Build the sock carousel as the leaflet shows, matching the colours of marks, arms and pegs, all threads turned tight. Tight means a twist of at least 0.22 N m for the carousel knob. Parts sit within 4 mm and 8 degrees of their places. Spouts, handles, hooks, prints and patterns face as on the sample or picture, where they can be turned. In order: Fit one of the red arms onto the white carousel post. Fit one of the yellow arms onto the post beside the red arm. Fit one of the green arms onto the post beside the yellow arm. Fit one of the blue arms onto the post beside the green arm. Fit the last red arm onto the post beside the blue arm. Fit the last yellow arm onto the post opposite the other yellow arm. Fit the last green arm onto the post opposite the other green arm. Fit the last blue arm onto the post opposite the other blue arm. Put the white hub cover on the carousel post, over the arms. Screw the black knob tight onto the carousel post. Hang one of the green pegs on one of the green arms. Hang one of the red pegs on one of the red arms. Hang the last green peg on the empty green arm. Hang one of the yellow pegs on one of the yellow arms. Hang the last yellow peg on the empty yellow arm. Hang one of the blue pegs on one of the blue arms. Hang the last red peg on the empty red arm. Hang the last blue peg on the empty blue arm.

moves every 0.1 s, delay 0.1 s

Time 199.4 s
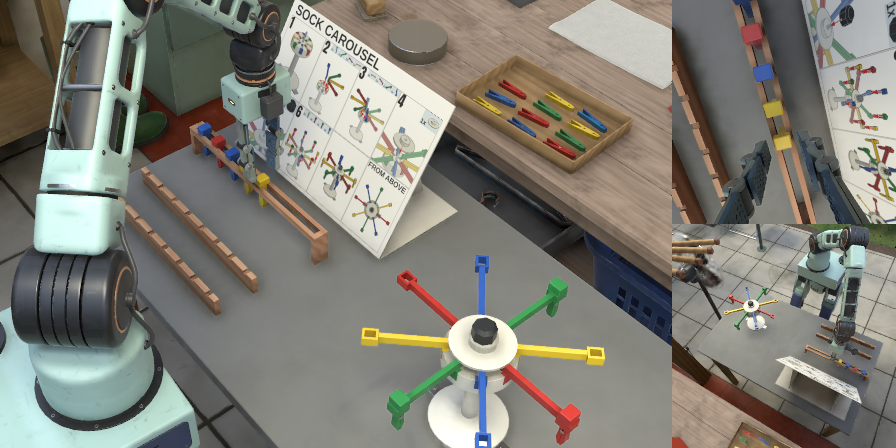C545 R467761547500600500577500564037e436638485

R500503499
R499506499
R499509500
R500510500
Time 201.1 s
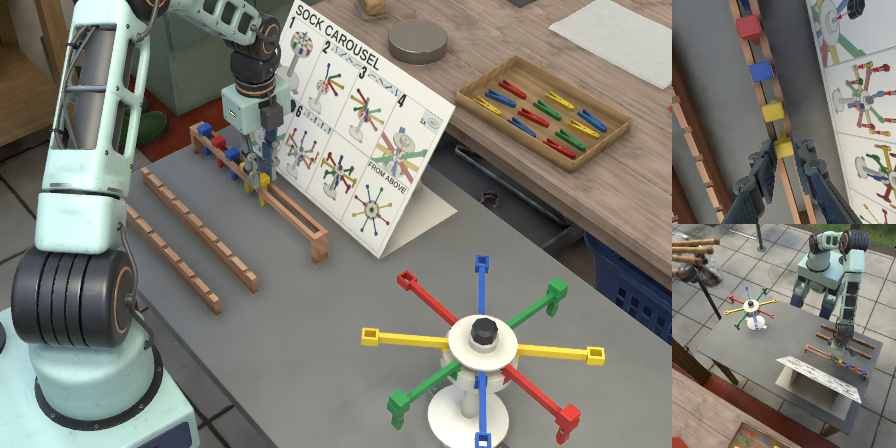C545 R467767547500600500577500564020e437640487

hold
hold
R500493500
R500485500
R500472500
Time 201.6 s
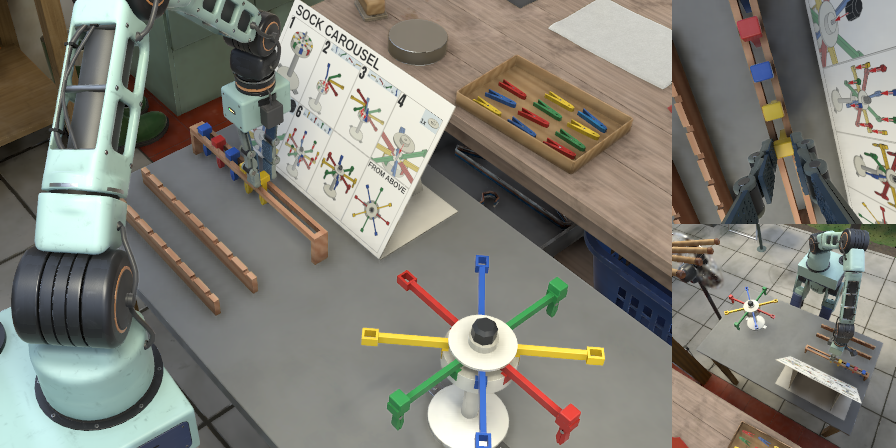C545 R467763547500600500577500564020e437639485

R500461500
R501451498500501500500e493478483
R502448495499503500500
R506448490499507500500
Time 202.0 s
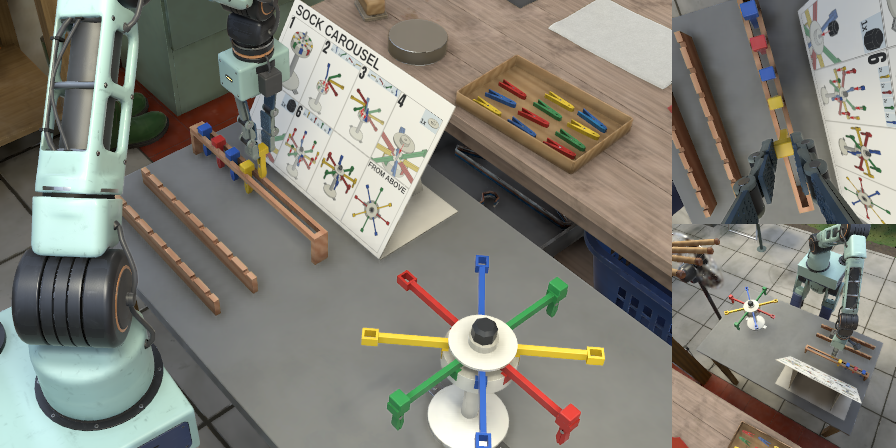C545 R467743546500600501578500563020e434629477

R510452483499511500500
R515457474500516501500
R520467466500520500500
R524476460499523500500
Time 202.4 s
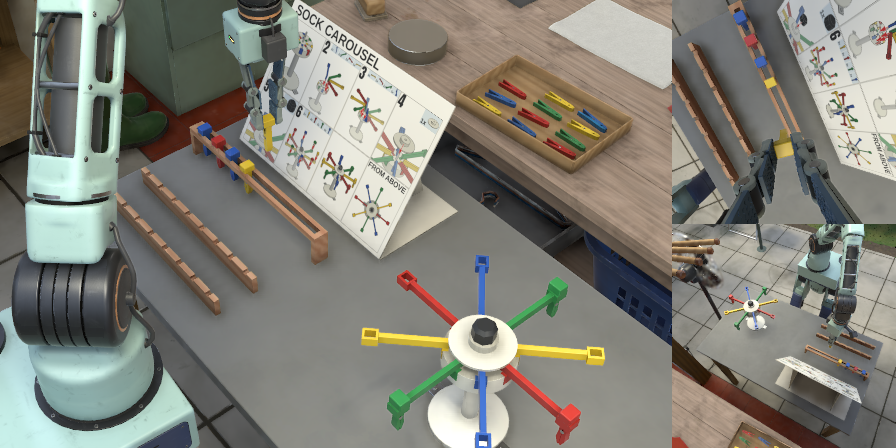C545 R474725535500600501590499543020e434618465

R526485456499523500500e500485477
R530492456499523500500
R533495458499523500500
R537495460499524500500
